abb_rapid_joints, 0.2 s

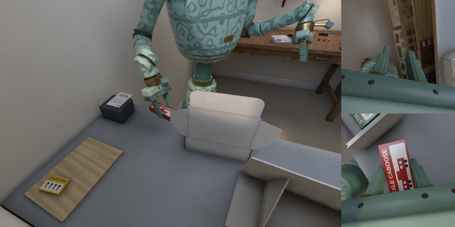R joints -36 6 33 124 64 -91 -12, 196 -398 113, 36 9 -93, 24 -97 0, 47. L joints -5 12 10 125 68 -113 51, 377 269 211, 44 -27 -85, 9 -93 34, 32. Torso joints 535. Base. Camera 671 -684 559, -64 42 -64, 58 82 -4
T_ROB_R: MoveAbsJ [-36.1,6.1,33.2,123.8,63.8,-90.6,-11.8], vmax, fine, tool0;
T_ROB_R: g_MoveTo 46.6;
T_ROB_L: MoveAbsJ [-5.4,11.9,10.1,125.0,68.3,-113.1,50.5], vmax, fine, tool0;
T_ROB_L: g_MoveTo 31.8;
Set_torso [534.9];
Set_base [0.0,0.0,0.0];

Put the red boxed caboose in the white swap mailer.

T_ROB_R: MoveAbsJ [-32.7,8.7,28.3,123.4,65.4,-94.4,-13.9], vmax, fine, tool0;
T_ROB_R: g_MoveTo 42.6;
T_ROB_L: MoveAbsJ [-5.4,11.9,10.1,124.9,68.2,-113.1,50.5], vmax, fine, tool0;
T_ROB_L: g_MoveTo 32.4;
